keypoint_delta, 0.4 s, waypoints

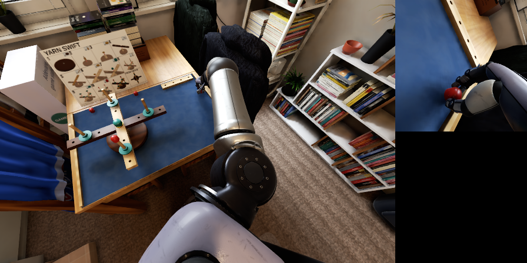R 21 628 670, 14 99 11, -59 -1 81, 18, tips 12 22 105, 20 52 106, 5 53 105, -8 36 48. Base. Head -52 59. Camera 667, 0 86 51, 100 0 0

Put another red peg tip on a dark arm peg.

R431432433489501515503501488t501509498i499493498m500497499r500500499 B500500500 E500500
